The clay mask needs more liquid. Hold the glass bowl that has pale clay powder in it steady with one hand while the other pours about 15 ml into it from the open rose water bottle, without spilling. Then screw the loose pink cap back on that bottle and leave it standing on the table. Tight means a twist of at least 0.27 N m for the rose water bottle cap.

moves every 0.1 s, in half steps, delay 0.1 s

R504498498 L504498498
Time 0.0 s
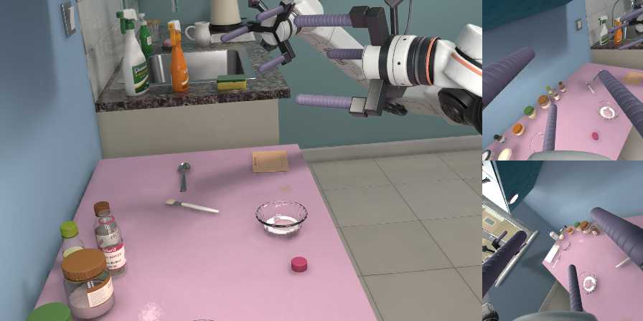C524 R495558540442507419418495558116e602616619 L519547449419507558559510580116e642536345

R500502494 L504504500501500497500
R493508488502502499500 L503512503504498494495
R484518476502504499500 L503524507506494489500
R476528462501504497497 L505538513508492484491
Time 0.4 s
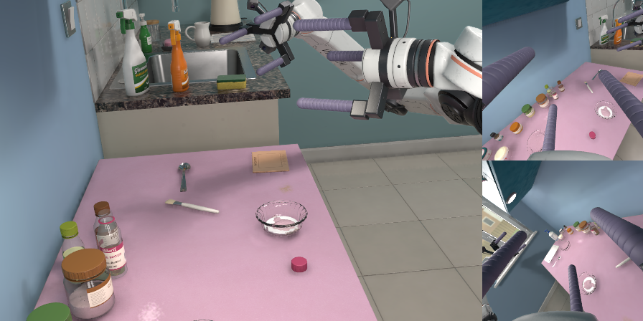C524 R493560538441508419419495559116e602616619 L519549450419509558558506581116e642535345

R467538453502506495500 L508552518512492478500
R460544445503508497496 L507562521516490472496
R456548440503508497500 L507566523516488470500
R455550439504508494500 L510568524516488470495
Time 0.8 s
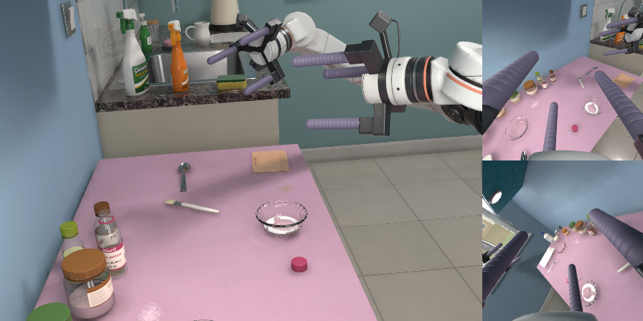C524 R485569527438511422422496562112e599612619 L520562454417519553551487585103e638533348

R457552438504508494500 L510568524516490470500
R456552436503508497496 L510568524516490470495e464492524
R454552437503508497500 L510566524516488470500e462492524
R453552439504510494500 L510566524516488470496e459498521
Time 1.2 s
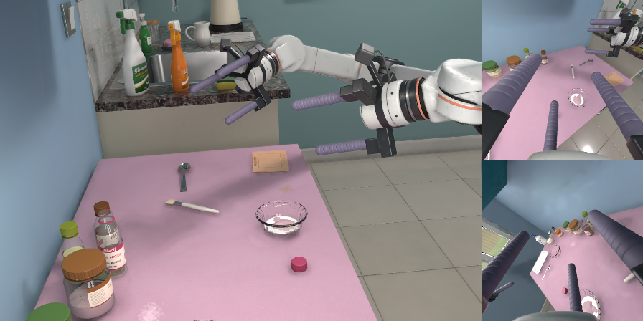C524 R474582513434516426425497566108e591602619 L521577460419532549538466586093e631532352

R458548442504510494500 L509562522516490472500e460504519
R462542446503508497500 L508556520513492475500e461506516
R465540452503506497497 L510552520512492476496e463508515
R466538456503506497500 L510548518512492478500e465510515
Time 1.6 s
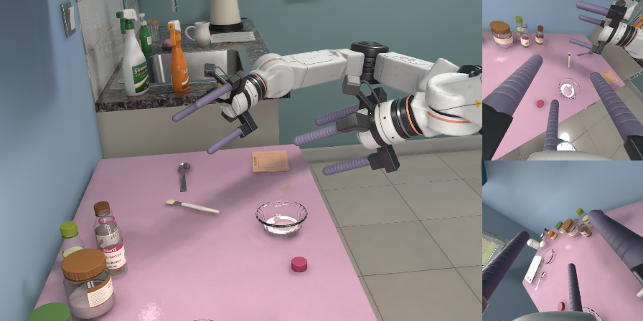C524 R464592500431520431429498570105e579591615 L522591465423543547522449583085e622532356

R469536457503506497500 L508548518512492478500
R468534455503506497500 L508548518510492478495
R464540450503508497500 L510552520512492478500
R461544447503508497497 L510556520513490475495
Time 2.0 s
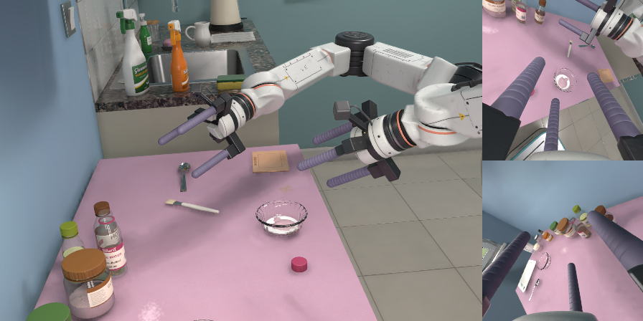C524 R456602490428524434432499573105e568582608 L524603470428552547507439579080e615534359

R459548443502508495500 L509562522514490472500
R457550444502510495500 L511564526516490472496
R458552446503510497500 L511564526516488470500e455534517
R460554450503508497500 L508562525517488469500e458534518
